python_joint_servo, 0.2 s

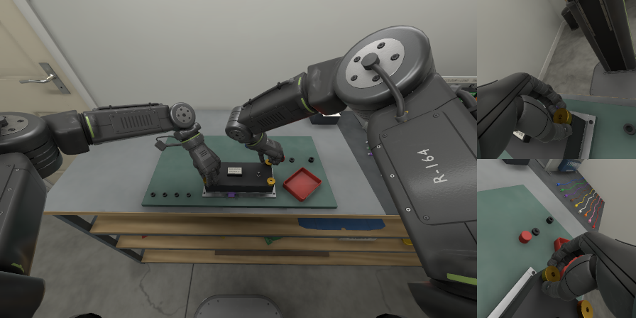R joints 112 -1 -140 83 106 -80 152, 532 -101 92, 1 0 -100, 11 -99 0, 21, tips 13 23 105, 21 56 106, 6 58 106, -8 34 56, -18 33 50. L joints 91 35 -107 88 130 -72 -93, 457 98 92, -1 0 -100, 69 72 0, 21, tips 12 -21 105, 21 -54 106, 6 -55 106, -8 -33 56, -18 -32 50. Torso joints 743. Base. Head 0 49. Camera 133 1 560, 66 0 -75, 0 -100 0
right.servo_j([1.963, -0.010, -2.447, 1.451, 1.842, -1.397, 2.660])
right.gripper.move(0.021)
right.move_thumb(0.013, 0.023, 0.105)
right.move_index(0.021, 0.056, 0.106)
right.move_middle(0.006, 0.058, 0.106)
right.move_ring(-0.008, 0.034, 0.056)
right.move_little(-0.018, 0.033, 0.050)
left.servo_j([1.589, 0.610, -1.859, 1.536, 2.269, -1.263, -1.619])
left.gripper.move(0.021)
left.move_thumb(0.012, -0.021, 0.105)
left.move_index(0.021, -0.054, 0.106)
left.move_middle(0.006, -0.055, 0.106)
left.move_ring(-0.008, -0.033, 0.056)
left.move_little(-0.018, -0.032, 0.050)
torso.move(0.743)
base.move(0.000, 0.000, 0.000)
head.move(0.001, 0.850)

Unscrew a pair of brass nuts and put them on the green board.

right.servo_j([2.019, 0.036, -2.457, 1.620, 1.652, -1.268, 2.527])
right.gripper.move(0.006)
right.move_thumb(0.013, 0.027, 0.105)
right.move_index(0.020, 0.050, 0.105)
right.move_middle(0.006, 0.054, 0.105)
right.move_little(-0.018, 0.033, 0.049)
left.servo_j([1.626, 0.716, -1.908, 1.678, 2.232, -1.009, -1.320])
left.gripper.move(0.006)
left.move_thumb(0.013, -0.032, 0.102)
left.move_index(0.020, -0.051, 0.104)
left.move_middle(0.006, -0.052, 0.104)
left.move_ring(-0.009, -0.033, 0.055)
left.move_little(-0.018, -0.033, 0.049)
head.move(0.000, 0.850)
